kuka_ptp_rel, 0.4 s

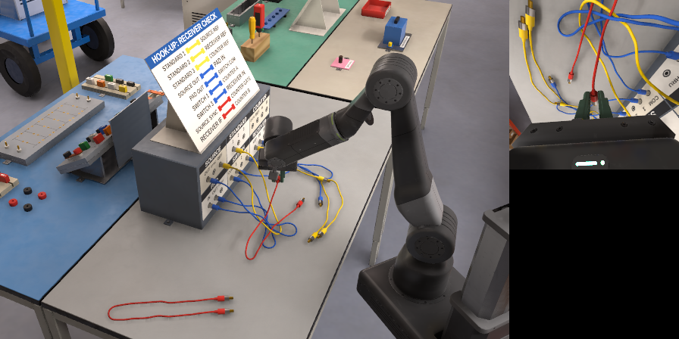R joints -43 29 98 -25 51 91, 484 219 129, 29 -18 -94, 52 85 0, 14. Torso joints 451. Camera -656 863 1136, 72 -36 -60, -44 -90 0

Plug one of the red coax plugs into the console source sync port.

PTP_REL {A1 -2.89, A2 -2.77, A3 -0.60, A4 1.11, A5 -8.06, A6 -29.05}
GRIP(0.1)
